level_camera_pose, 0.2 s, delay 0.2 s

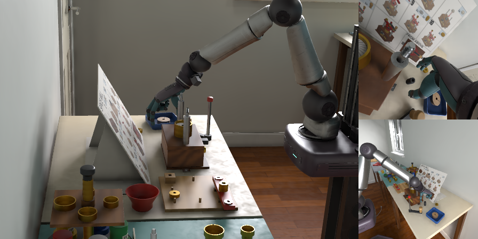R -18 732 1918, 0 100 0, -99 0 -13, 73, tips 15 3 124, 24 91 126, 6 90 125, -10 40 66, -21 39 59. Base. Camera 801, 1 35 94, 100 -4 0
R496683730500600500401500487073t500500500i500500500m500500500r500500500l500500500 B500500500

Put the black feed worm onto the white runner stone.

R496686730500600500401500487073t500499500
